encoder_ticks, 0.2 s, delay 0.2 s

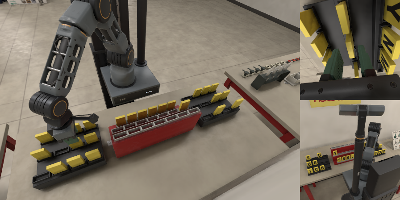R joints 43 23 105 0 52 -131, 384 -304 128, 1 0 -100, 100 -4 1, 32. Torso joints 473. Base. Camera 730 -173 658, -57 32 -76, 42 91 6
2539,2305,3241,2050,2642,556,32,473,0,0,2048

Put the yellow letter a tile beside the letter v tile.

2544,2315,3232,2047,2640,553,32,473,0,0,2048
